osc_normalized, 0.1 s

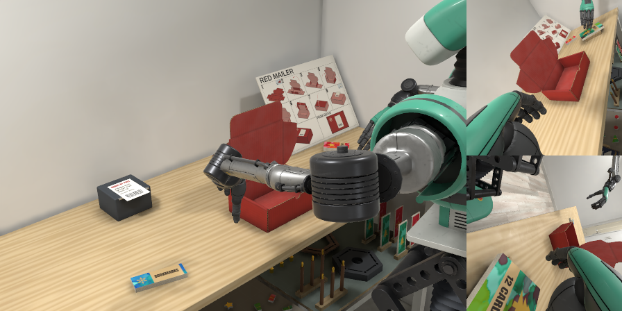R 404 -394 905, 46 12 -88, -17 98 4, 96, tips 15 -17 121, 21 110 122, 4 111 123, -13 111 119, -27 106 101. L 405 300 1016, 12 -16 -98, -57 80 -20, 70, tips 15 -5 125, 21 -89 125, 4 -89 125, -12 -90 122, -28 -91 108. Base. Camera -292 1134 1644, 59 -69 -42, -77 -63 -3

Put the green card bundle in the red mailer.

[0.010, -0.010, -0.017, -0.015, 0.042, 0.016, -1.00, 0.000, 0.000, 0.000, 0.000, 0.012, -0.009, 0.000, 0.007, -0.004, 0.000, 0.007, -0.004, 0.000, 0.000, 0.000, 0.000, 0.000, 0.000, 0.000, 0.000, 0.000, -0.45, 0.000, 0.000, 0.000, 0.000, 0.000, 0.000, 0.000, 0.000, 0.000, 0.000, 0.000, 0.000, 0.000, 0.000, 0.000, 0.000, 0.000, 0.000]
